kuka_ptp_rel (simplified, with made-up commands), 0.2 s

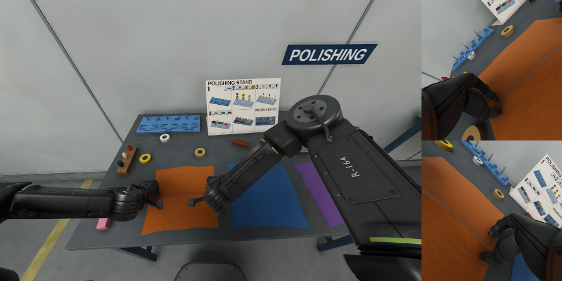R joints 98 7 -133 123 37 -73 132, 392 -2 13, 0 0 -100, 100 6 0, 37, tips 13 15 105, 18 62 105, 3 68 106, -10 45 103, -24 47 92. L joints 83 65 -125 139 14 -69 102, 376 219 13, 0 0 -100, -100 -6 0, 18, tips 13 -24 105, 18 -44 106, 4 -65 105, -10 -45 102, -23 -46 92. Torso joints 747. Base. Head 0 45. Camera 133 1 570, 71 0 -71, 0 -100 0

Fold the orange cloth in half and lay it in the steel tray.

R: PTP_REL {A1 -0.01, A2 0.01, A3 0.00, A4 -0.06, A5 0.02, A6 0.06, A7 -0.04}
R: GRIP(26.6)
R: SET_thumb({thumb_x 0.6, thumb_y 3.7, thumb_z -0.8})
R: SET_index({index_x 0.0, index_y -1.6, index_z 0.0})
R: SET_ring({ring_x 0.0, ring_y 6.0, ring_z 0.1})
R: SET_little({little_x -0.7, little_y 3.2, little_z 0.6})
L: PTP_REL {A1 0.01, A2 -0.02, A3 0.01, A4 -0.06, A5 0.05, A6 0.05, A7 -0.02}
L: GRIP(0.6)
L: SET_thumb({thumb_x -0.3, thumb_y -2.9, thumb_z -0.2})
L: SET_index({index_x 0.1, index_y 3.9, index_z -1.0})
L: SET_ring({ring_x 0.0, ring_y 3.5, ring_z 0.1})
L: SET_little({little_x -0.2, little_y 3.2, little_z 0.1})
